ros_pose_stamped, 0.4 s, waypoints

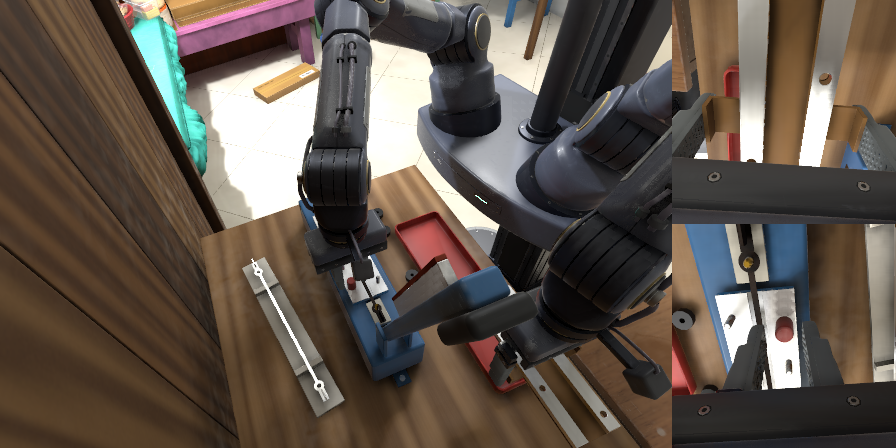R 518 126 108, 0 0 -100, 99 -13 0, 28. L 378 374 124, 0 0 -100, 99 -13 0, 103. Base. Camera 658 457 666, -24 -60 -76, -88 47 -10
right_pose: {position: {x: 0.5182, y: 0.1264, z: 0.1076}, orientation: {x: -0.752, y: -0.659, z: 0.000, w: 0.000}}
right_gripper: {position: 0.0278}
left_pose: {position: {x: 0.3776, y: 0.3738, z: 0.1240}, orientation: {x: 0.752, y: 0.659, z: -0.001, w: 0.000}}
left_gripper: {position: 0.1032}
base: {forward: 0.0000, left: 0.0000, turn_left: 0.000}

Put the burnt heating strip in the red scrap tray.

right_pose: {position: {x: 0.5055, y: 0.0698, z: 0.1223}, orientation: {x: -0.752, y: -0.659, z: -0.009, w: 0.010}}
right_gripper: {position: 0.0248}
left_pose: {position: {x: 0.3776, y: 0.3737, z: 0.1246}, orientation: {x: 0.752, y: 0.659, z: 0.000, w: 0.000}}
left_gripper: {position: 0.0934}
base: {forward: -0.0002, left: -0.0001, turn_left: 0.000}
